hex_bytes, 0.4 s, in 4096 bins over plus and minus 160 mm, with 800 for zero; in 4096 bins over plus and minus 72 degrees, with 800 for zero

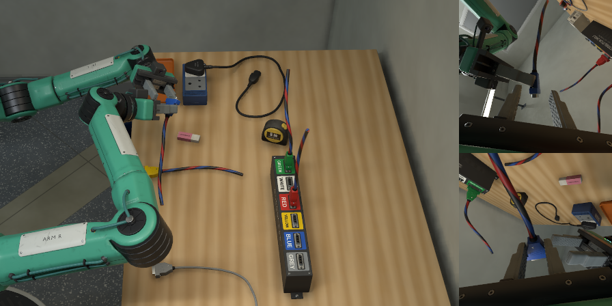R -123 1208 1208, 69 51 52, -72 43 54, 27. L -136 1227 1265, 35 -23 -91, 86 47 21, 44. Camera 1429, 2 75 66, 100 -2 0

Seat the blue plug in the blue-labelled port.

8047FF7FE8057FF2FBD7A7FE7FD805800800800997
